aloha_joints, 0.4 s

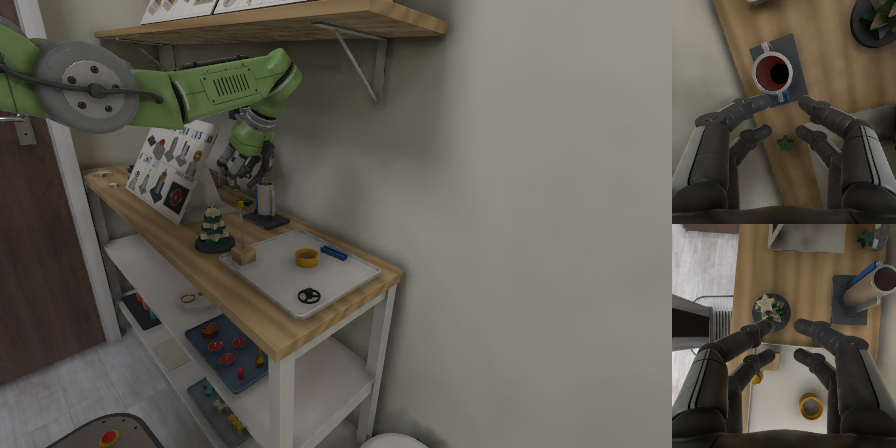R joints 0 -30 94 38 73 -126 49, 469 -81 181, -1 48 -88, 100 1 -1, 21, tips 18 -19 147, 18 18 147, -18 18 147, -18 -18 146. L joints -9 30 33 37 53 -122 30, 630 65 140, -1 -19 -98, -93 37 -6, 27, tips 18 22 147, 18 -22 147, -18 -21 146, -18 21 146. Torso joints 778. Base. Camera 19 -691 403, 74 54 -40, 61 -79 7
[-0.151, 0.517, 0.578, 0.644, 0.926, -2.122, 0.527, 0.22, 0.018, 0.022, 0.147, 0.018, -0.022, 0.147, -0.018, -0.021, 0.146, -0.018, 0.021, 0.146, 0.005, -0.527, 1.638, 0.667, 1.282, -2.201, 0.862, 0.17, 0.018, -0.019, 0.147, 0.018, 0.018, 0.147, -0.018, 0.018, 0.147, -0.018, -0.018, 0.146, 0.778, 0.000, 0.000, 0.000]

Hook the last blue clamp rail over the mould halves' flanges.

[-0.156, 0.521, 0.562, 0.679, 0.972, -2.144, 0.253, 0.22, 0.018, 0.022, 0.146, 0.018, -0.022, 0.147, -0.018, -0.021, 0.146, -0.018, 0.021, 0.146, 0.081, -0.483, 1.632, 0.625, 1.299, -2.252, 0.824, 0.17, 0.018, -0.019, 0.147, 0.018, 0.018, 0.147, -0.018, 0.018, 0.147, -0.018, -0.018, 0.146, 0.778, 0.000, 0.000, 0.000]
